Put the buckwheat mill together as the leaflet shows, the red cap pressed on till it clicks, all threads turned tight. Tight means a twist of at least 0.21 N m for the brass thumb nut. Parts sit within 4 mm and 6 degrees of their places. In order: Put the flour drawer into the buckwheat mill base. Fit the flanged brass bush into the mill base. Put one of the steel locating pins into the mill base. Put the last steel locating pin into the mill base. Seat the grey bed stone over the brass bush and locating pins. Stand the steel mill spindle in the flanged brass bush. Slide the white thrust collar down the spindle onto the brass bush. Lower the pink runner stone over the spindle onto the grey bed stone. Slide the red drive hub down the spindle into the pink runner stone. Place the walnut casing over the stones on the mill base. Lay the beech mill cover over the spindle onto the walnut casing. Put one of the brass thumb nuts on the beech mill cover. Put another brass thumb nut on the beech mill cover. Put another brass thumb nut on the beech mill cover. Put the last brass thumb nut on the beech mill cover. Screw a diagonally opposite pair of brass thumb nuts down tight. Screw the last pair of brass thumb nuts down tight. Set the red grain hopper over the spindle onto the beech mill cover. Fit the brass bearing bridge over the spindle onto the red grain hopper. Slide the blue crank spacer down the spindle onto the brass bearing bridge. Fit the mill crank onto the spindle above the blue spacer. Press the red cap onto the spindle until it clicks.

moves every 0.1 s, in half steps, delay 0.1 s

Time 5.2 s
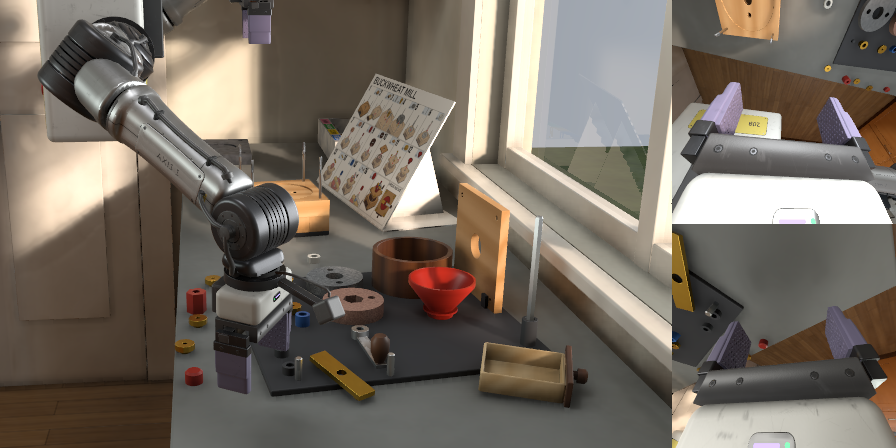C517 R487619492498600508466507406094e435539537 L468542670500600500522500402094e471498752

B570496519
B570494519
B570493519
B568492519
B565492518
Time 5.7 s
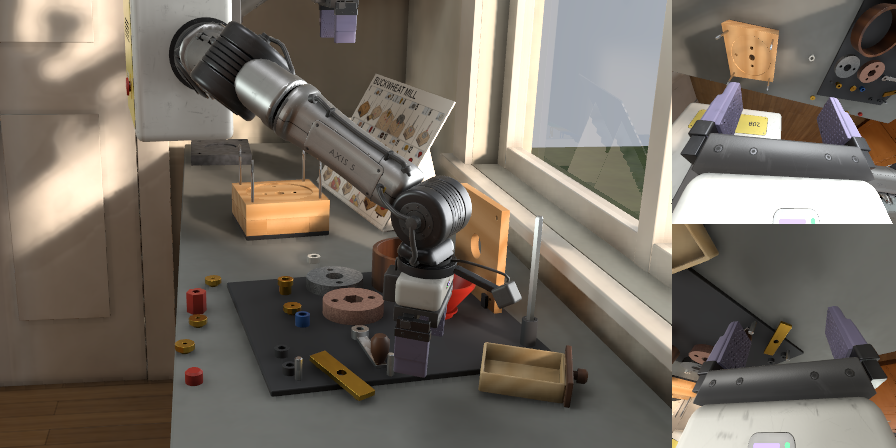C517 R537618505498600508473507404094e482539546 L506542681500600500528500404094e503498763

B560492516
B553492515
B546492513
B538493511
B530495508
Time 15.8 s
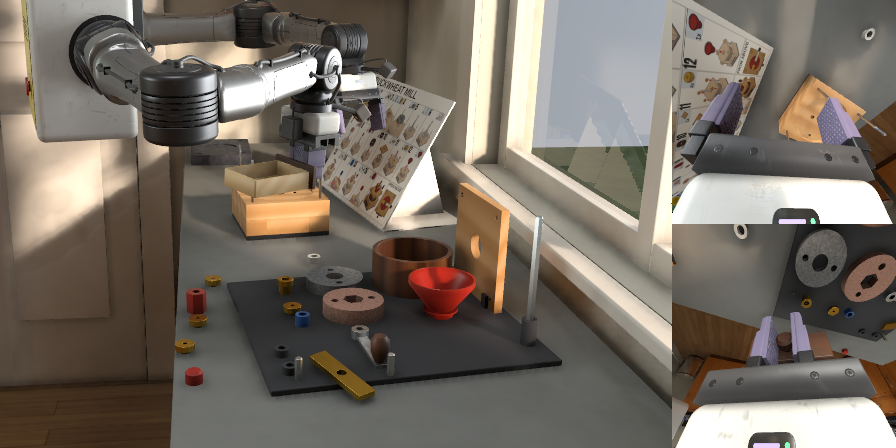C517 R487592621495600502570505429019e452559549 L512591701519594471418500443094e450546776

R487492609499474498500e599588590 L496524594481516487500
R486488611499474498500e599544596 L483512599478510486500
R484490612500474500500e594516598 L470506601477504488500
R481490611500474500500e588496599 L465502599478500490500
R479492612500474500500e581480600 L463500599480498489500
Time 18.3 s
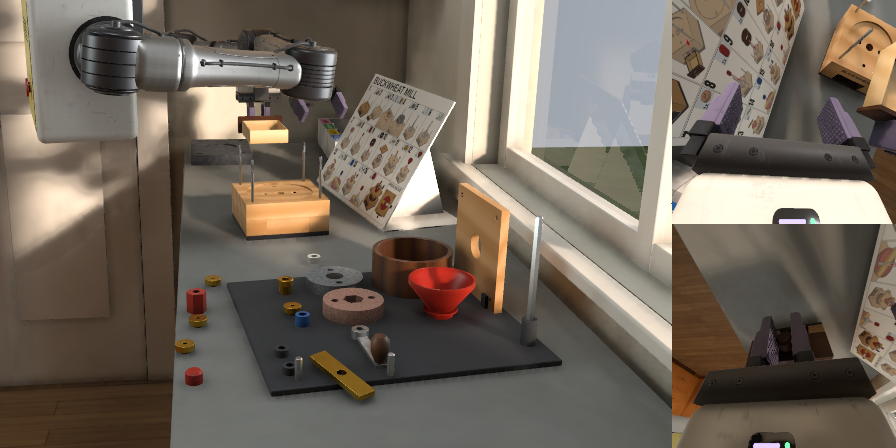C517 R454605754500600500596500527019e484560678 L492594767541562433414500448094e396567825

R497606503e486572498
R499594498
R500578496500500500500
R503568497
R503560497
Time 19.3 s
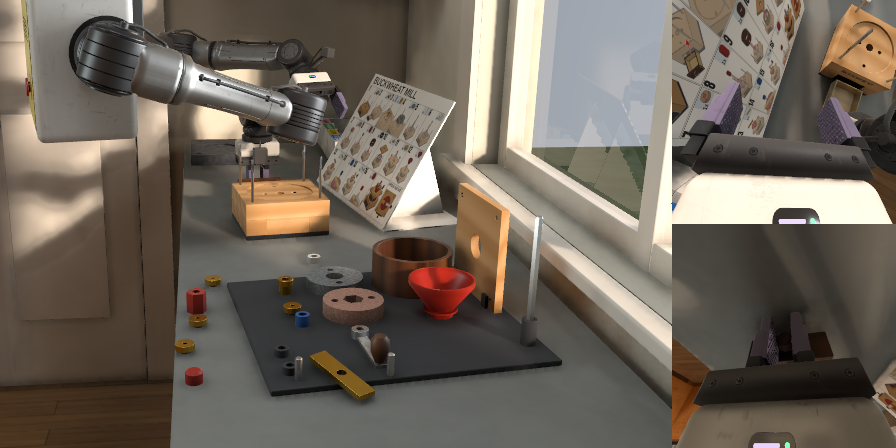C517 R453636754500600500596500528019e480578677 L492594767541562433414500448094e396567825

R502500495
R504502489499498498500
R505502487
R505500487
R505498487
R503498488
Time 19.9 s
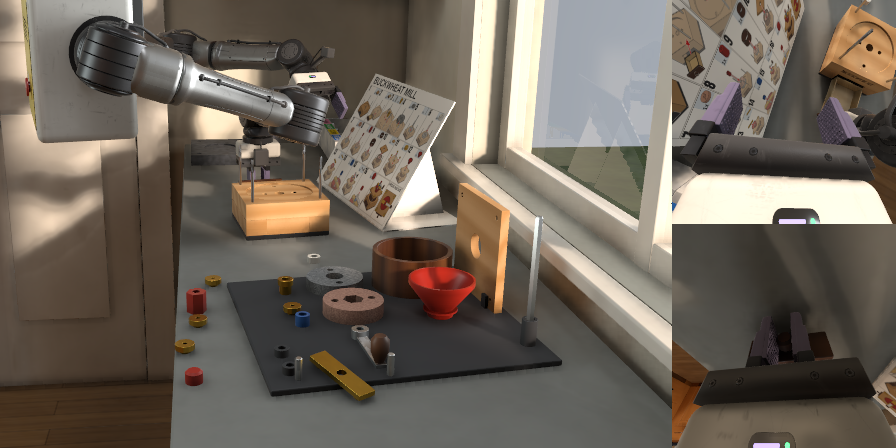C517 R454636751500600500596500528019e482578674 L492594767541562433414500448094e396567825

R505500487
R507502482
R506502480
hold
hold
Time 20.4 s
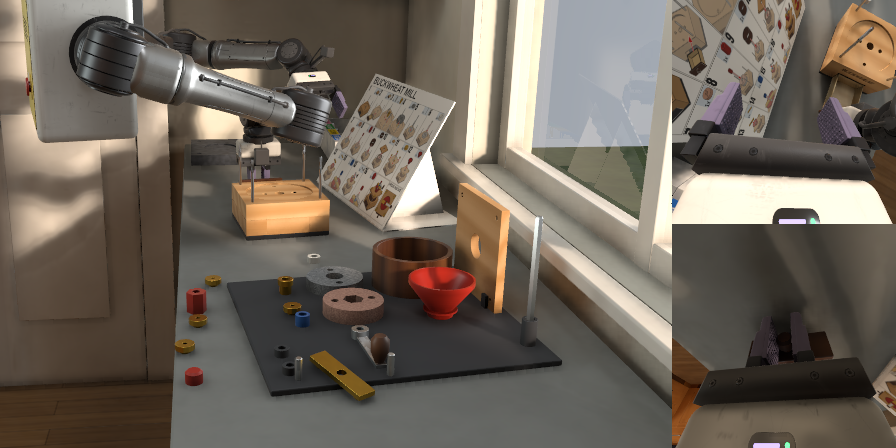C517 R454635751500600501596499529019e483578673 L492594768541562433415500448094e396567825

hold
R503508492
R500508504
R496506515
R494502520
R495498518
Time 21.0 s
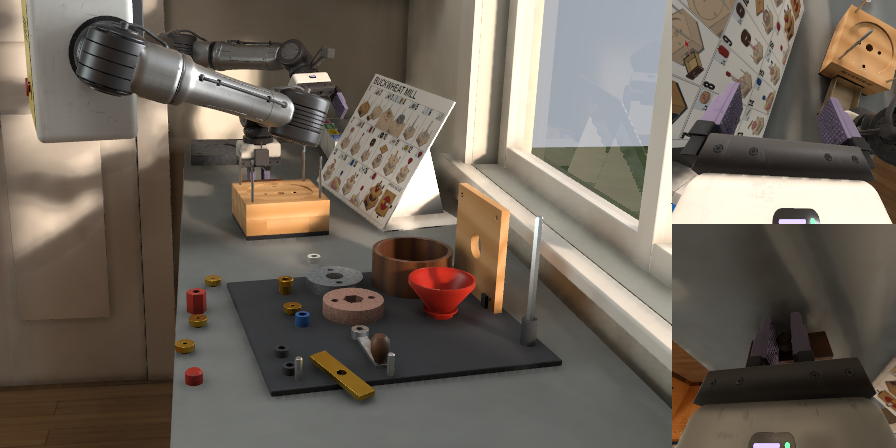C517 R454636752500600500596500528019e480579676 L492594767541562433414500448094e396567825

hold
hold
hold
hold
hold
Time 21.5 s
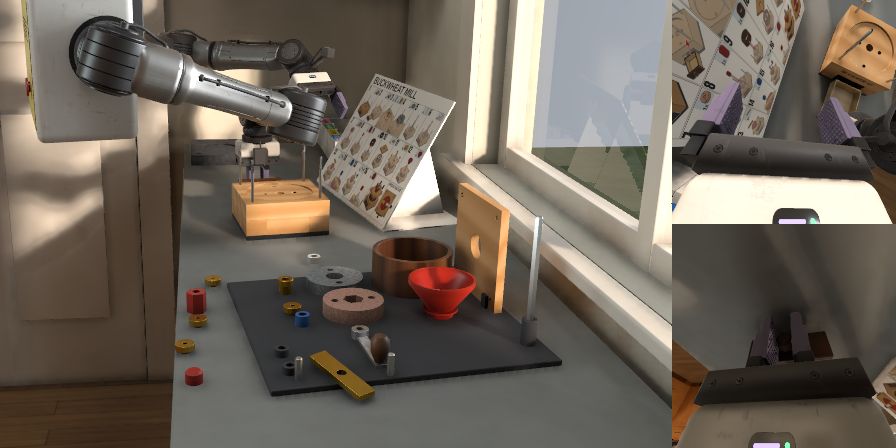C517 R454636754500600500596500528019e480579677 L492594767541562433414500448094e396567825

R502500495
R504500489498500501500
R505500487
R503500488
R503500488
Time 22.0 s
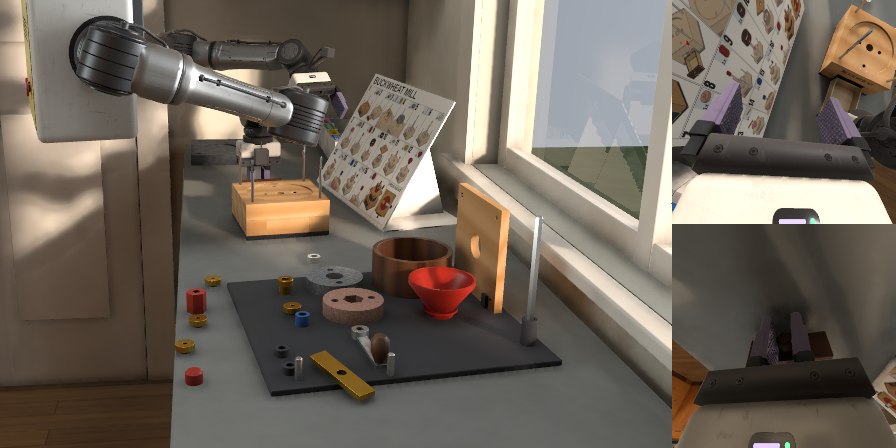C517 R454636752500600499596500528019e481579675 L492594767541562433414500448094e396567825

R503500488
R502500486
R505502481
R506502480
Re505492498
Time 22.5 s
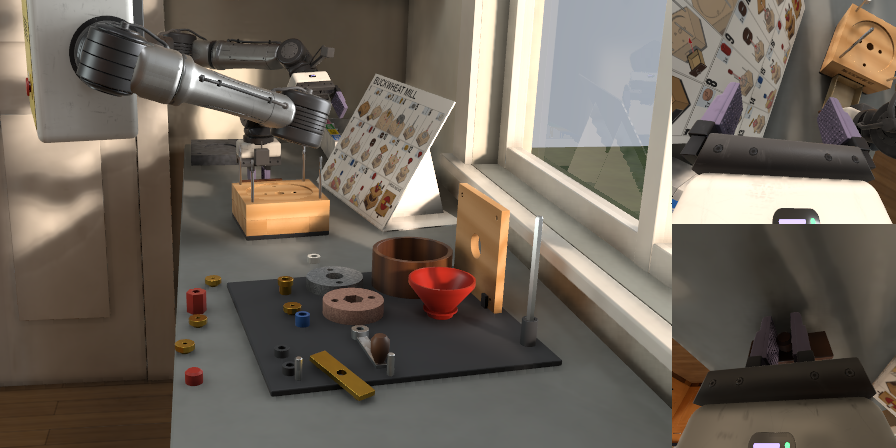C517 R454635751500600501596500529019e482579673 L492594768541562433415500448094e396567825

hold
hold
R501508493495502498500
R499508503492502497500
R497506508
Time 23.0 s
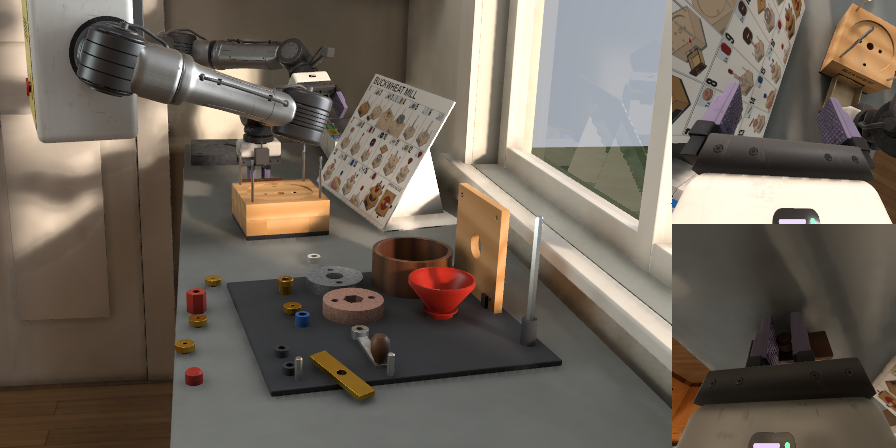C517 R454636751500600499596500528019e481578675 L492594767541562433414500448094e396567825

R496502511497500499500
hold
R501500502
R502500495
R503500492
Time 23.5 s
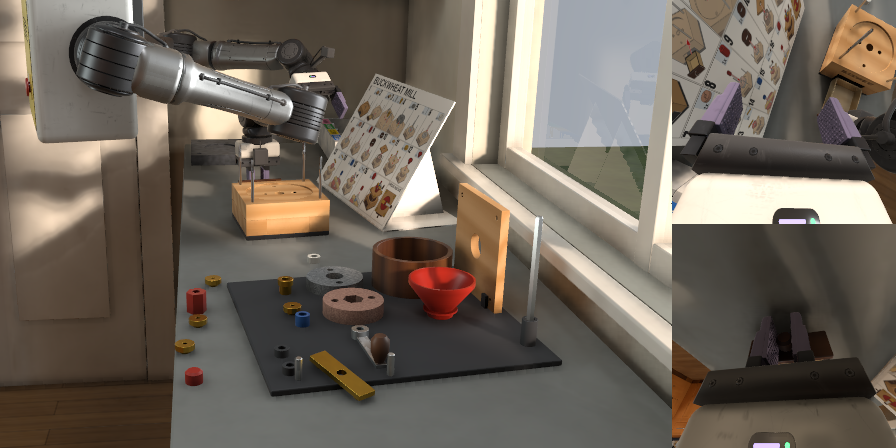C517 R454636752501600497596500528019e481578677 L492594767541562433414500448094e396567825

R502498490
R504498489
R505500487
R505502482
R507502482
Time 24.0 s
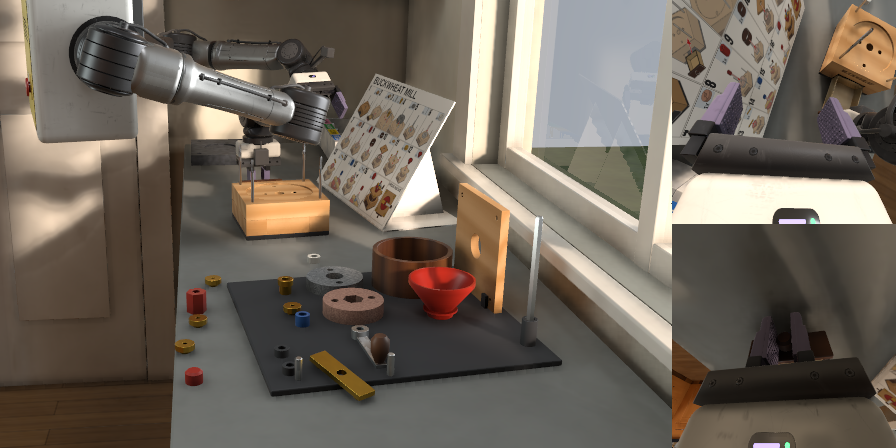C517 R454636750501600498596500528019e482578674 L492594768541562433415500448094e396567825

hold
hold
hold
R504506489 L502500495506498504500
R501508497 L504498494512498508500
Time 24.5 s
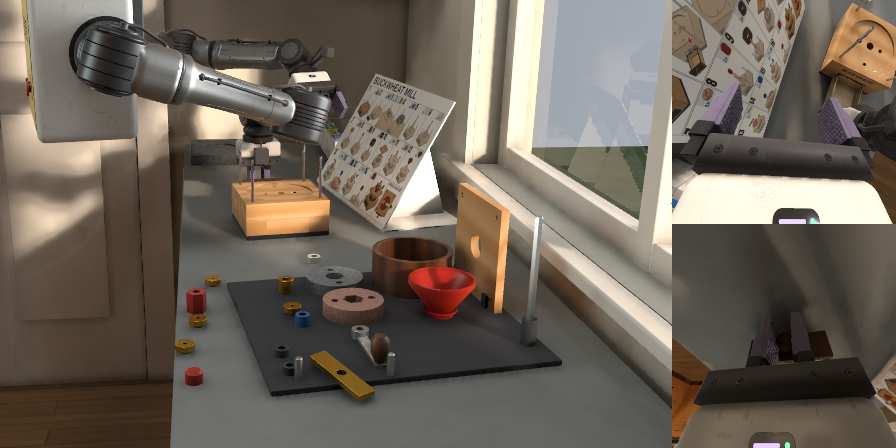C517 R454635750501600499596500528019e482578674 L492594768541563434415500448094e396567825

R499506503 L504496494519496513500
R499504507 L502496499524494515500
R497500508 L501496502527492517500
R498498505 L502496504525492517500e528460494
L501496502520494515500
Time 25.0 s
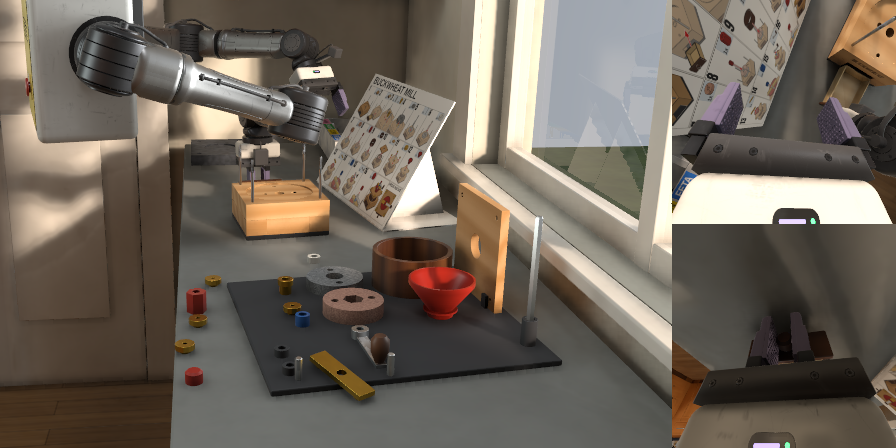C517 R454636752501600497596500528019e481578676 L492593767534579450417500444094e401560824

L503496501516496512500
L500496500513498510500
L500498500510498507500
L500500500
hold
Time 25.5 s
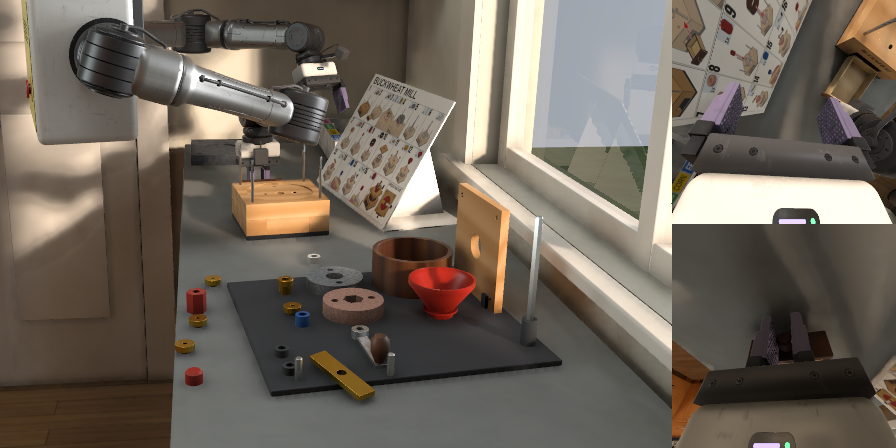C517 R454636752501600497596500528019e481578677 L492593768528588461419500441094e406554822

hold
R500500500497500499500
hold
R501500497
R504500494
R504500489 L500500500
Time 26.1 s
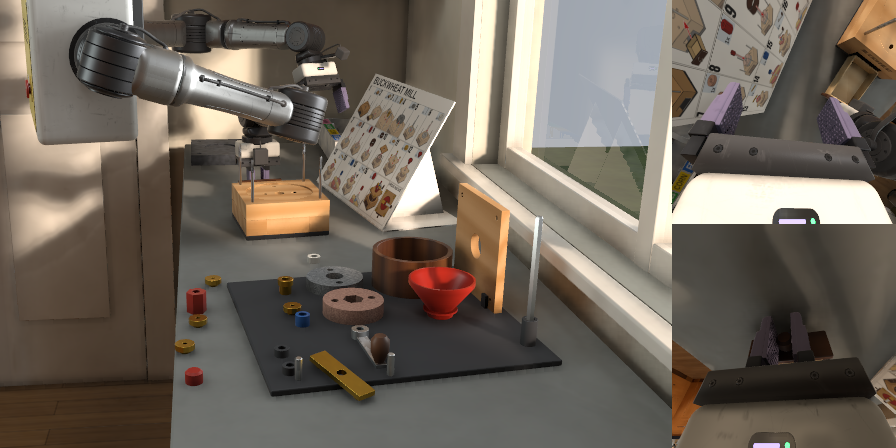C517 R454636751502600496596500528019e481578676 L492593768528588461419500441094e406554822

R504498489
R503498488
R505500482
R505504481
hold
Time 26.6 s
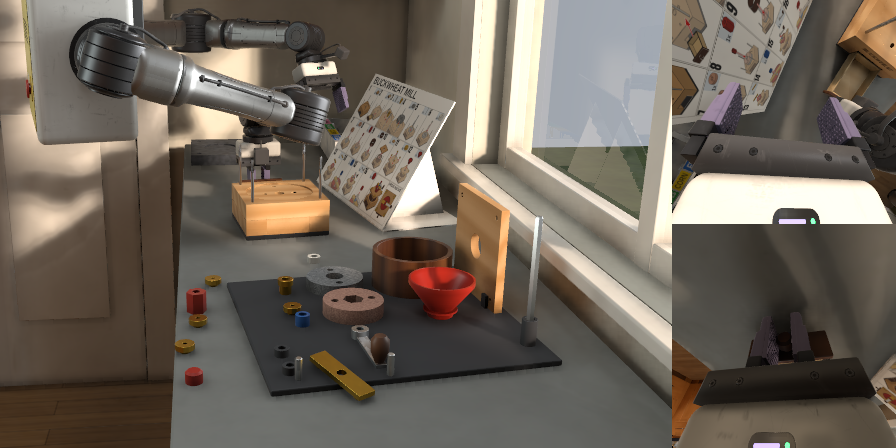C517 R454635750501600498596499529019e482578674 L492592769528588461419500441094e406554822

R505506482
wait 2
R501506493
R499506503
R498502505
R496498506
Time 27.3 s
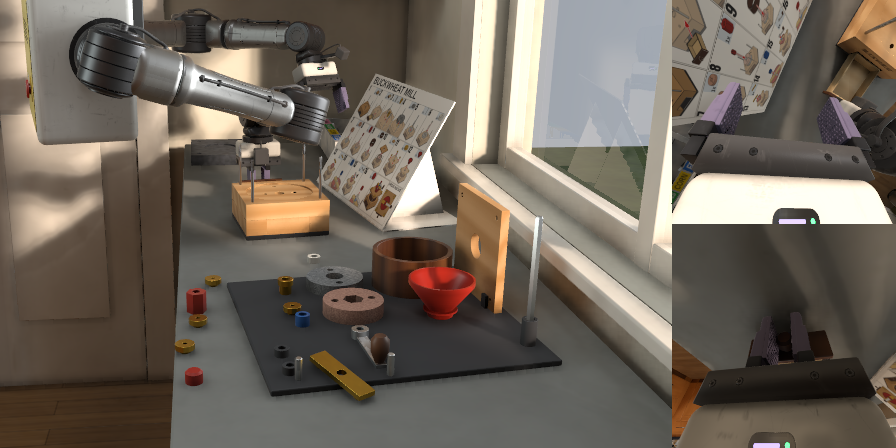C517 R454636751502600496596500528019e481578676 L492593768528588461419500441094e406554822

R498496505
hold
hold
hold
hold
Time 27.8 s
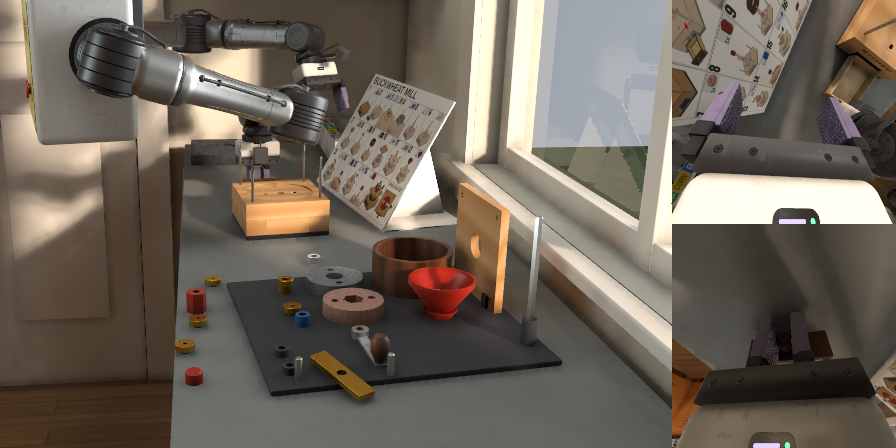C517 R454635751502600496596500528019e481578677 L492593768528588461419500441094e406554822

R501498497
R502498495
R503500492e504492494
R503500492
R503500492
R502500490
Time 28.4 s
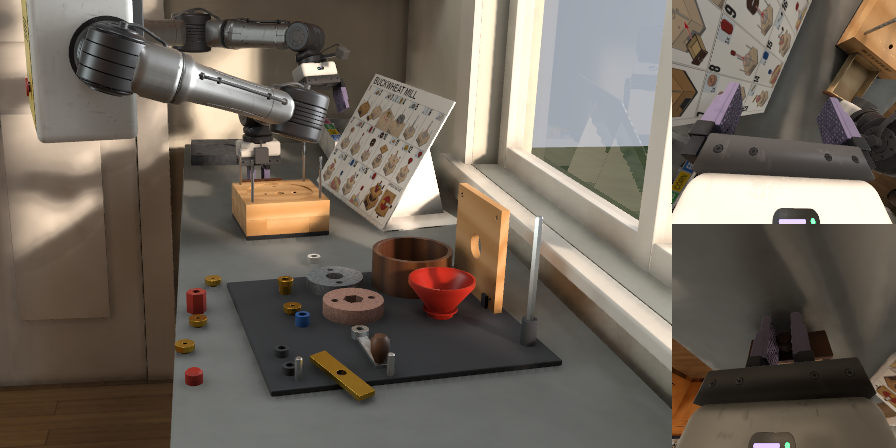C517 R455635750502600496596500528019e482577675 L492593768528588461419500441094e406554822

R502500490
hold
R501500497
hold
hold
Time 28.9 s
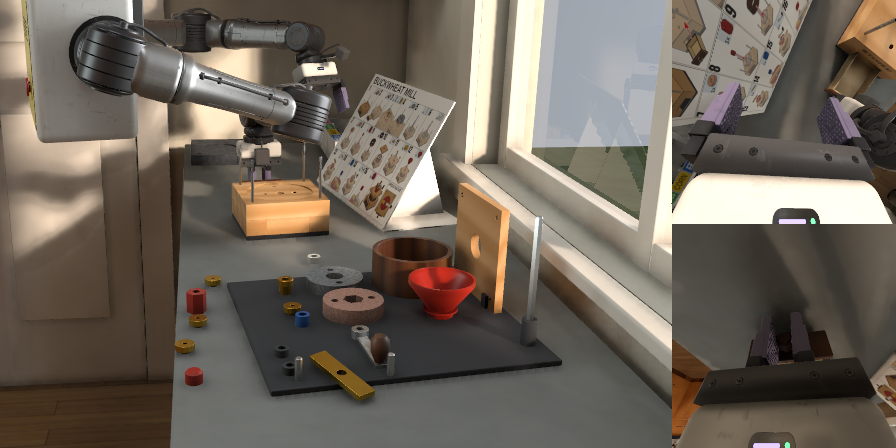C517 R455635748502600496596500528019e482577674 L492593768528588461419500441094e406554822

R503500483
R510500467
R517500453
R517500449
R516500447
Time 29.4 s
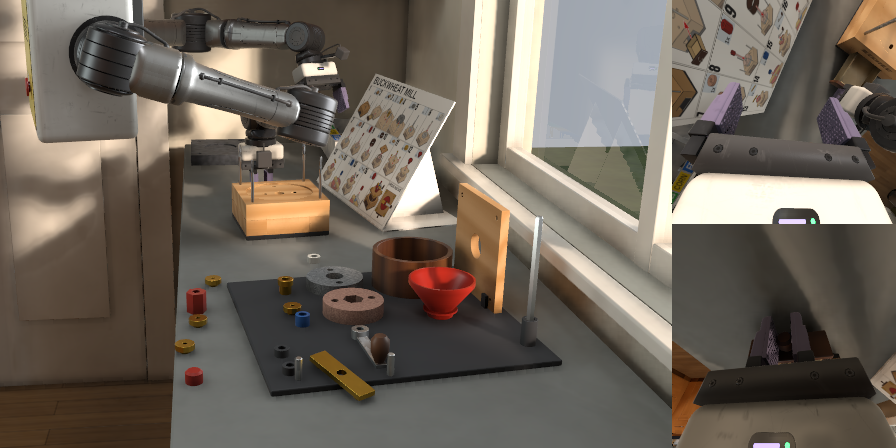C517 R458635740502600496596500528019e486577666 L492593768528588461419500441094e406554822

R514500448
R515500450
R515502454
R512502464
R508500474
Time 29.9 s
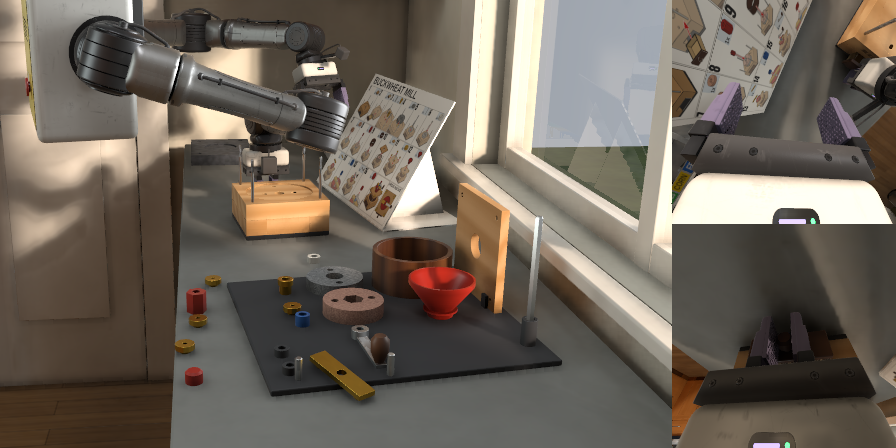C517 R461636727502600496596500528019e491577654 L492593768528588461419500441094e406554822

R505500481
R504500485
R503500492
R501500497
hold
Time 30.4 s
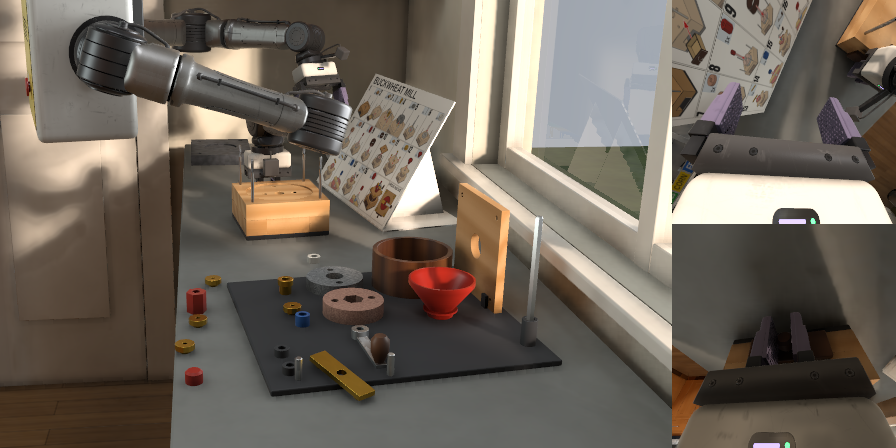C517 R462636724502600496596500528019e492577651 L492593768528588461419500441094e406554822

hold
R501500497500500500512
hold
hold
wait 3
R500490500e503488503
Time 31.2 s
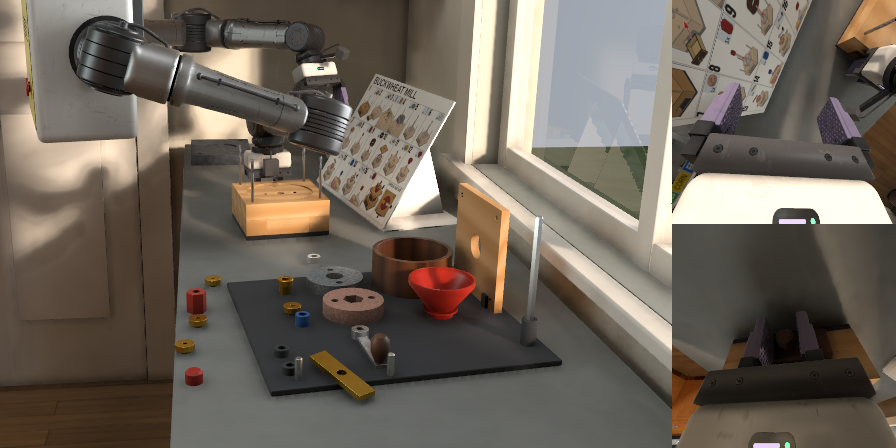C517 R462635724502600496596500528031e492577651 L492593768528588461419500441094e406554822

R499470503
R499446503
R501432502
R503424492500502500519
R509416476500506500500
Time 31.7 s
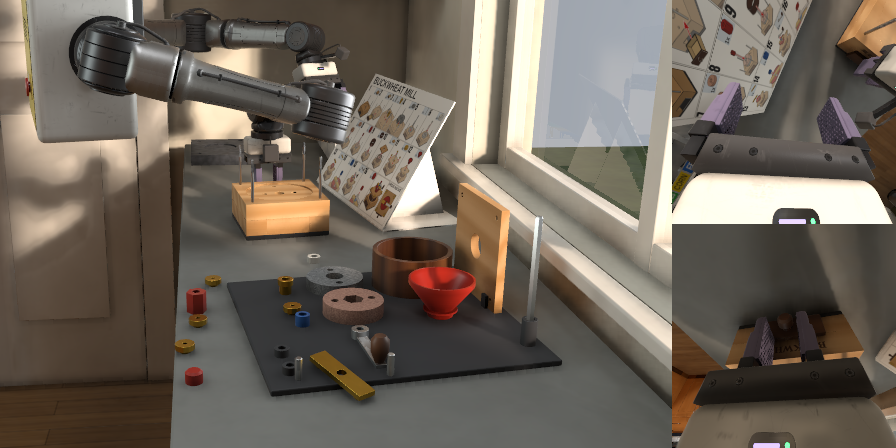C517 R462624724502600496596499528031e494569651 L492593768528588461419500441094e406554822

R518422453501510502500
R527440427501514502500
R534466408500518500500
R535486401500522500500e510484389
R536500399500522500500e501492384
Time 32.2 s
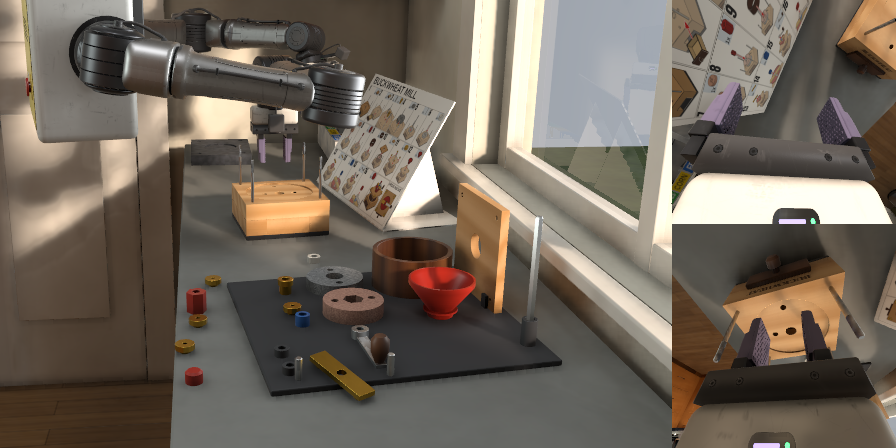C517 R467609710501600497598499518046e498562635 L492593768528588461419500441094e406554822

R535506397500520500500e492494383
R531508397501522502500
R528508396501522502500
R526508396500522500500
R524508395500520500500
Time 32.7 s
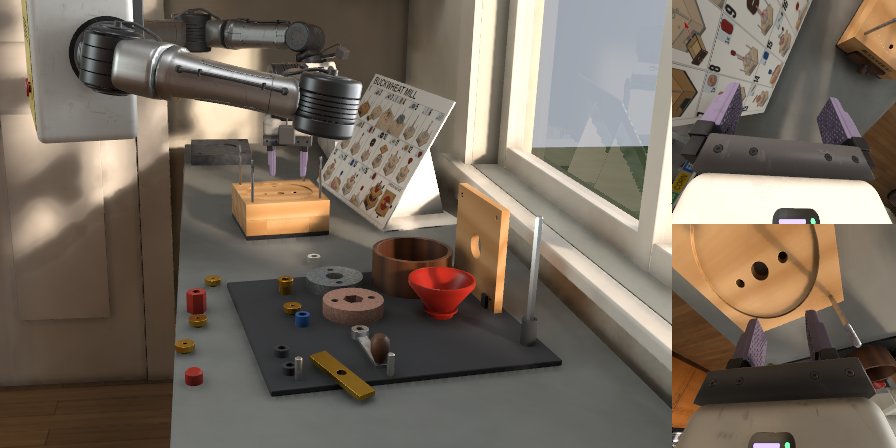C517 R477610680500600498600500496050e493561597 L492593768528588461419500441094e406554822

R519506395500520500500
R516506392500522500500
R512508394500522500500
R510508393500522500500
R507508392500522500500
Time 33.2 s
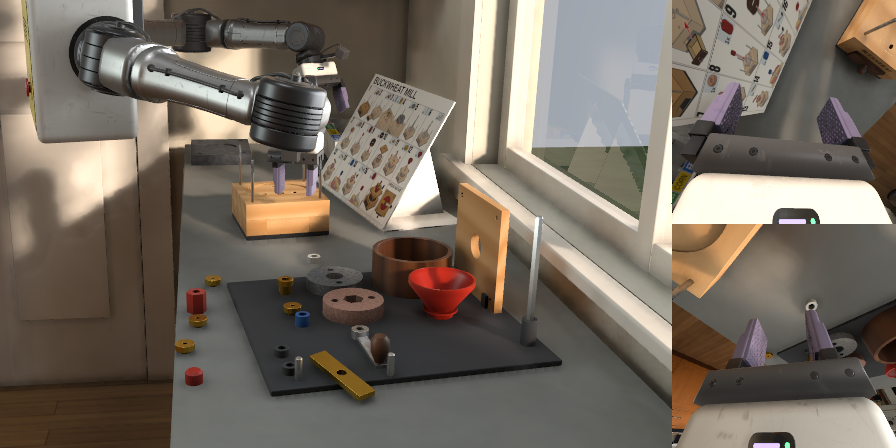C517 R481612651500600499597500477050e475558568 L492593768528588461419500441094e406554822

R504506391500522500500
R500506391500522500500
R496506392500520500500
R492508394500520500500
R492510394500522500500
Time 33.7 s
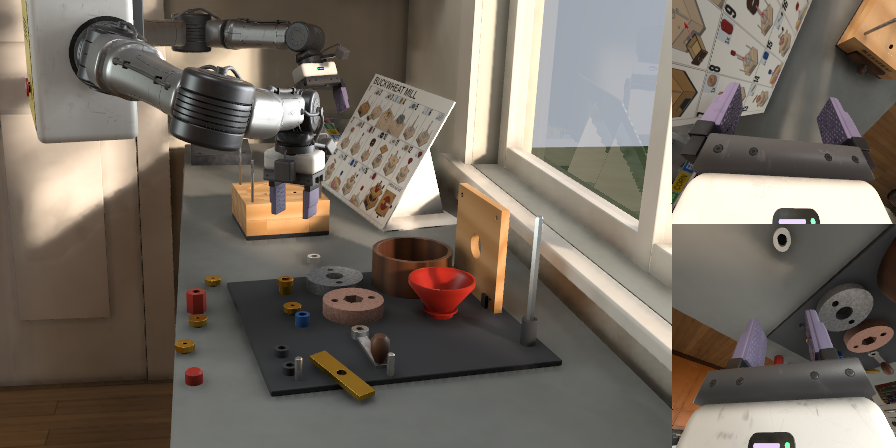C517 R481613623500600499591500458050e449551546 L492593768528588461419500441094e406554822

R491516397500522500500
R490522404500518500500e412476464
R493530420499516498500e432486475
R494536442499512498500
R497538464500508500500
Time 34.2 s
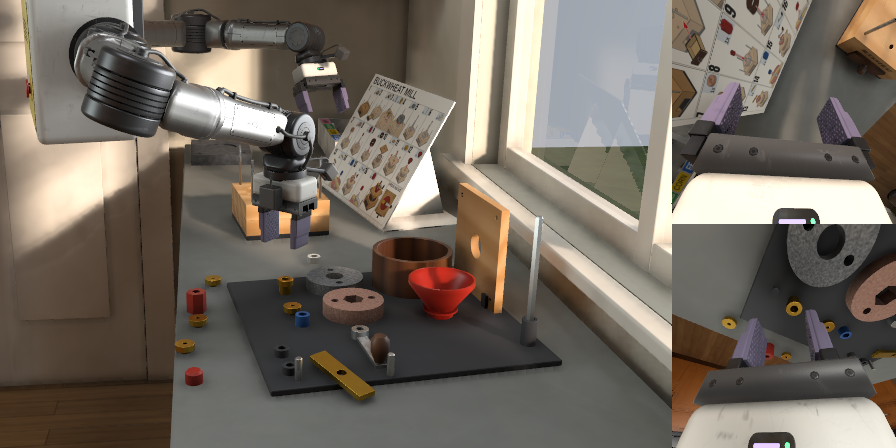C517 R479619598500600500582500443050e429545539 L492593768528588461419500441094e406554822

R498534481
R501522493
R499510498
hold
hold
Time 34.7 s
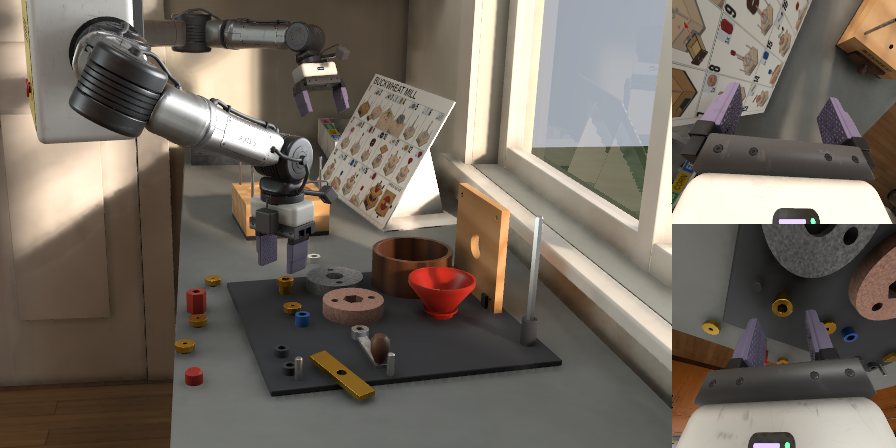C517 R478625594500600500581500442050e429545538 L492593768528588461419500441094e406554822

hold
hold
hold
R503500501
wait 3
R500512500
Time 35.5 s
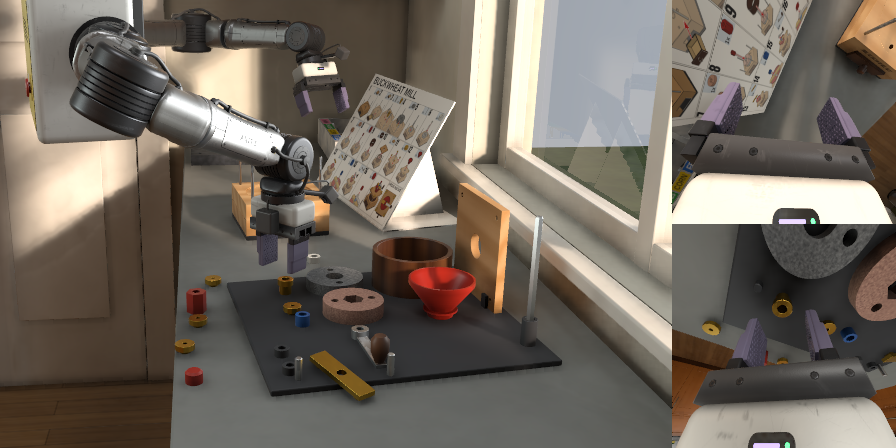C517 R479625595500600500581500442050e430545539 L492593768528588461419500441094e406554822

R500524500
R501532502
R500530500
R498526501
R500518500
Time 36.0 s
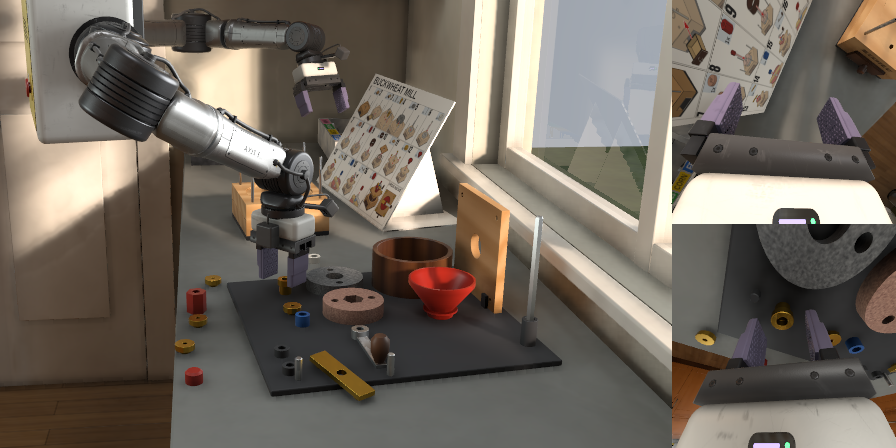C517 R479632595500600500581500442050e433547540 L492593768528588461419500441094e406554822

R500510500
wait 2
R500500500500500500460
R500500500500500500460
R500500500500500500460
R500500500500500500460
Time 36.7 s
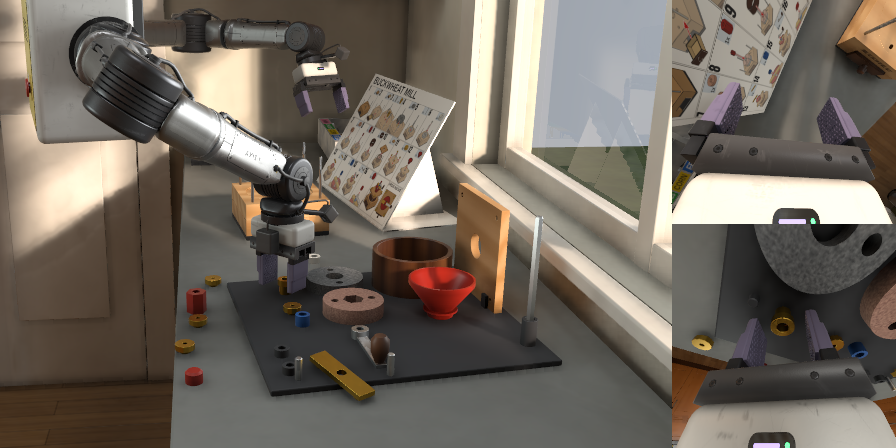C517 R479634595500600500581500442044e434547540 L492593768528588461419500441094e406554822

R500500500500500500461
hold
hold
hold
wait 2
R500478500
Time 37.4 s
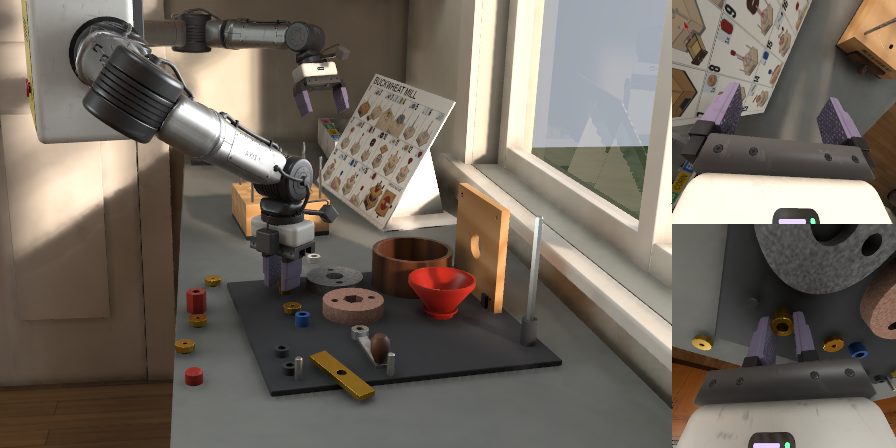C517 R479634595500600500581500442024e434547540 L492593768528588461419500441094e406554822

R500456504
R505438526500502500500
R511434554
R517446582500502500500
R520462599500504500500
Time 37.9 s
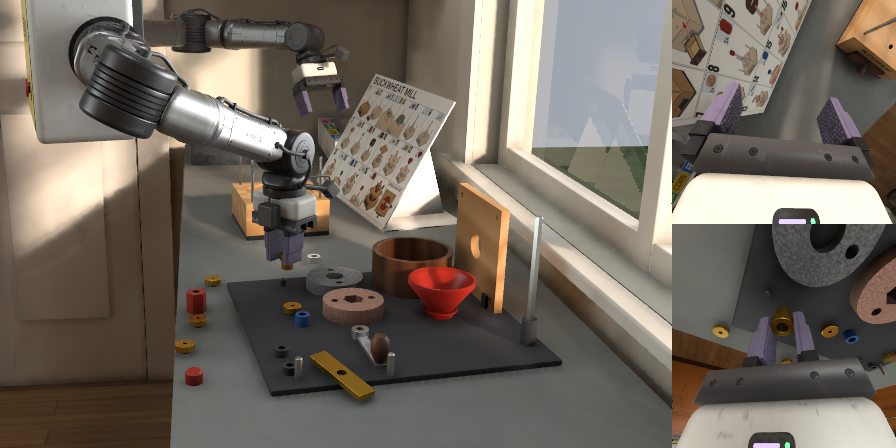C517 R480621602500600500581500441024e437547541 L492593768528588461419500441094e406554822

R518476606500504500500
R517482608500504500500
R511484609500504500500e602522562
R507486610502504499500
R502486608502504499500
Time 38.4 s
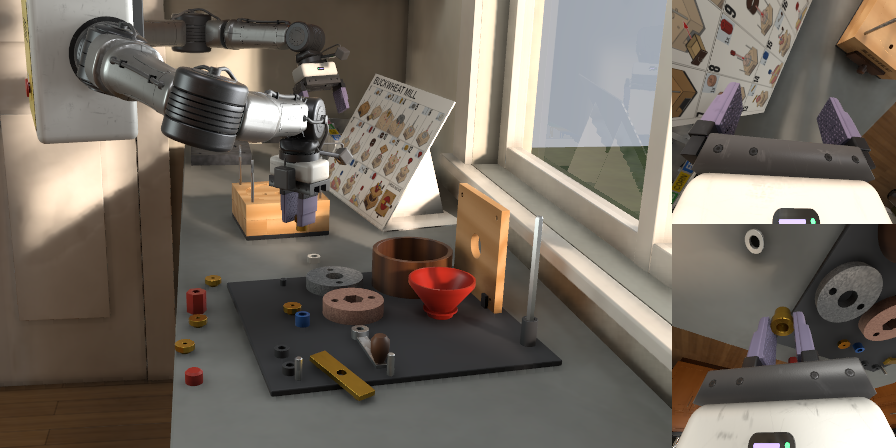C517 R484615630500600499578500438024e463554556 L492592768528588461419500441094e406554822

R495486607500504500500
R489484608500504500500
R482484608500504500500e578512597
R477486606500504500500e571510606
R473486606500504500500e564506610
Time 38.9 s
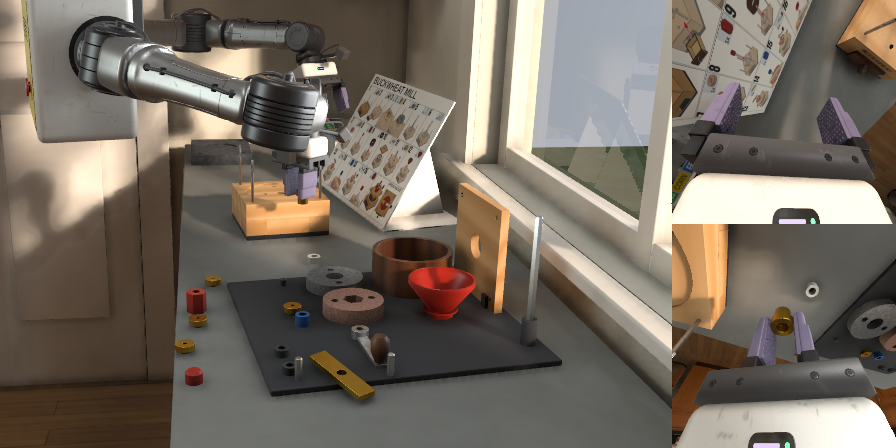C517 R482611659500600499576499435024e485559581 L492593768528588461419500441094e406554822

R465486605501504502500
R462488602501504502500
R461496596502504499500
R463504589
R470520570500502500500
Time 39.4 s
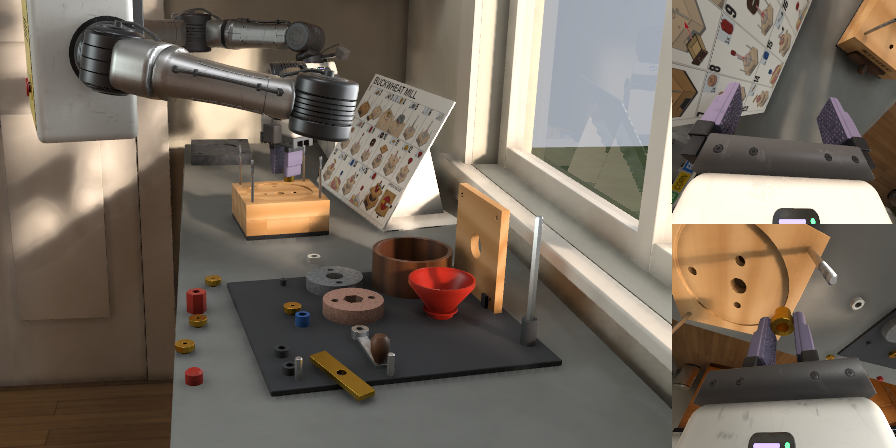C517 R473608686500600500573500432024e496562610 L492593768528588461419500441094e406554822

R479530551
R488534527
R496528511
R498516501
hold
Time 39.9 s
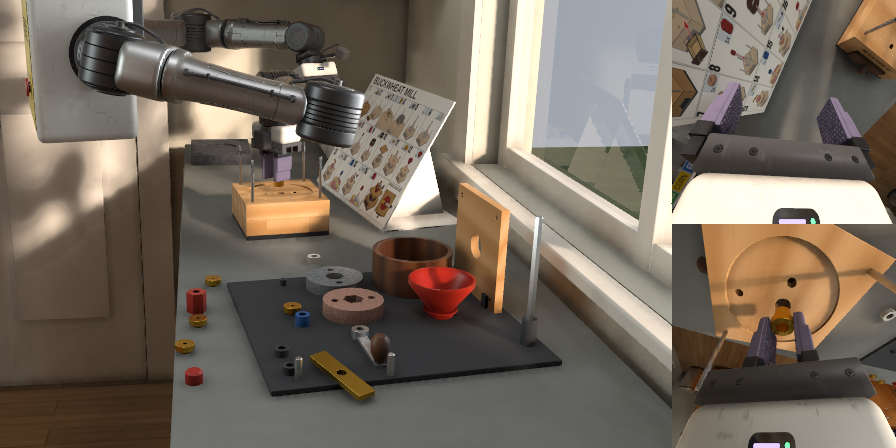C517 R468616696500600499573500431024e497567619 L492593768528588461419500441094e406554822

hold
R500502500503502503500
R500502500507500506500
R502504499509500505500
R500502500509500505500
